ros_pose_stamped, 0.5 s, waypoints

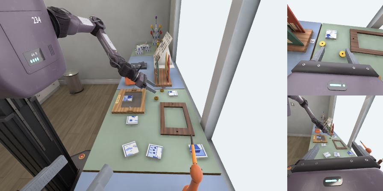R 364 -301 249, 33 94 -7, 91 -30 29, 110. L 505 305 65, 80 2 -60, 2 -100 -1, 69. Base. Camera 494 -423 482, -6 84 -54, 100 5 -4
right_pose: {position: {x: 0.3639, y: -0.3012, z: 0.2488}, orientation: {x: -0.528, y: -0.506, z: -0.607, w: 0.311}}
right_gripper: {position: 0.1100}
left_pose: {position: {x: 0.5047, y: 0.3053, z: 0.0649}, orientation: {x: -0.895, y: -0.009, z: -0.447, w: 0.009}}
left_gripper: {position: 0.0686}
base: {forward: 0.0000, left: 0.0000, turn_left: 0.000}

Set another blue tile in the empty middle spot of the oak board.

right_pose: {position: {x: 0.3641, y: -0.3013, z: 0.2486}, orientation: {x: -0.528, y: -0.506, z: -0.607, w: 0.311}}
left_pose: {position: {x: 0.6094, y: 0.3371, z: 0.0557}, orientation: {x: -0.891, y: -0.018, z: -0.453, w: 0.012}}
base: {forward: -0.0002, left: 0.0002, turn_left: 0.000}
